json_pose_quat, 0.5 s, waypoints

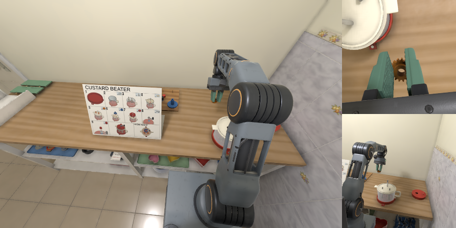R 480 -20 224, -43 -1 -90, -4 100 0, 18. Base. Camera 17 173 627, 65 5 -76, 8 -100 0
{"arm": {"position": [0.480, -0.020, 0.224], "rotation": [0.222, 0.019, -0.975, 0.002], "gripper": 0.018}, "base": [0.000, 0.000, 0.000]}

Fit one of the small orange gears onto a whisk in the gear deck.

{"arm": {"position": [0.406, -0.098, 0.233], "rotation": [0.199, -0.442, -0.868, -0.103], "gripper": 0.000}}
